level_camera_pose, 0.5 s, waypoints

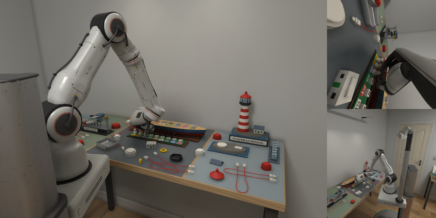R -108 489 1221, 27 68 68, -89 -9 45, 0, tips 22 53 156, 26 77 157, 9 62 90, -14 59 81, -31 59 73. Base. Camera 534, -1 29 96, 100 2 0
R473622555527568568411491545000t500500500i500500500m500500500r500500500l500500500 B500500500

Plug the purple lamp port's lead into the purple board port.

R472625555527569568411491545000t505521489i504481489m500502498r500501499l500500499
